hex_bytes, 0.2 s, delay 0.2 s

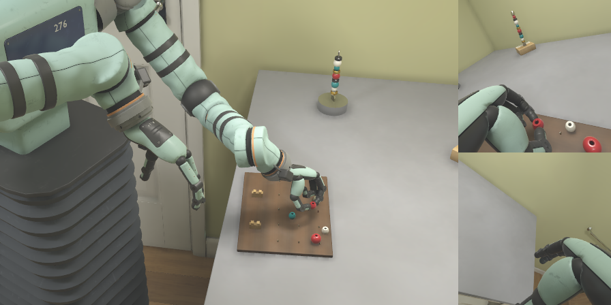R -82 567 679, 0 100 0, 84 0 -55, 81, tips 13 -10 103, 18 89 104, 3 90 105. L 177 829 928, 28 90 -32, -75 0 -66, 5, tips 15 -26 90, 16 -49 92, 6 -37 57. Base. Camera 875, 0 60 80, 100 0 0

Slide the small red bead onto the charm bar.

80A8007FF80080080000080080080080080080080080080070464468D7647F9902FFF7FF7E87FA8098117F98007F37E7800800800
